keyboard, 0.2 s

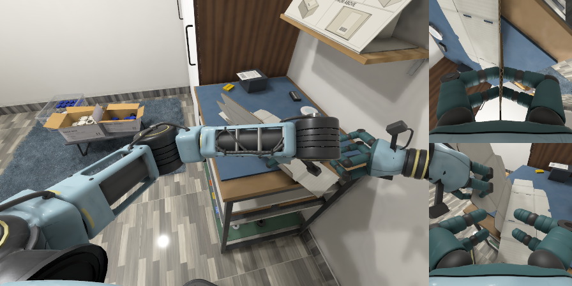R 297 353 304, -69 41 60, 65 0 76, 36, tips 19 -26 111, 19 26 110, -19 26 111, -19 -26 111. L 169 393 346, -1 79 61, -73 41 -54, 0, tips 19 6 107, 19 -6 107, -19 -6 108, -19 6 108. Base. Head 20 47. Camera 549, 0 73 68, 100 0 0

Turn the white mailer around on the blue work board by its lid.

R> x1 L> a7 r3 w7 k2 e4 j4
